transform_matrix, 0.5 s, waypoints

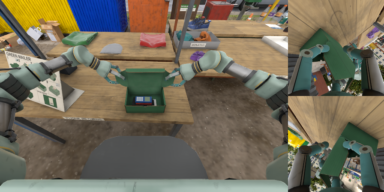R 589 -156 951, 23 67 -70, -97 17 -16, 45, tips 0 -30 147, 27 15 147, -26 16 147. L 600 141 953, 13 -70 -71, 97 -4 22, 44, tips 0 30 147, 27 -13 146, -26 -15 146. Base. Head 0 50. Camera 105 0 1377, 64 0 -77, 0 -100 0
right matrix: -0.013 -0.973 0.232 0.589 -0.719 0.171 0.674 -0.156 -0.695 -0.158 -0.701 0.951; gripper: 0.045; thumb: 0.000 -0.030 0.147; index: 0.027 0.015 0.147; middle: -0.026 0.016 0.147
left matrix: 0.182 0.975 0.128 0.600 0.716 -0.042 -0.697 0.141 -0.674 0.219 -0.706 0.953; gripper: 0.044; thumb: 0.000 0.030 0.147; index: 0.027 -0.013 0.146; middle: -0.026 -0.015 0.146
base: 0.000 0.000 0.000
head: 0.001 0.872

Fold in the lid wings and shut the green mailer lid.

right matrix: -0.418 -0.795 0.439 0.569 -0.552 0.606 0.572 -0.142 -0.721 -0.003 -0.693 0.948; gripper: 0.044; index: 0.026 0.015 0.147; middle: -0.025 0.015 0.146
left matrix: -0.331 0.859 0.391 0.571 0.612 0.511 -0.604 0.129 -0.718 0.039 -0.695 0.950; thumb: 0.000 0.030 0.146; index: 0.025 -0.017 0.147
base: 0.000 0.000 -0.001
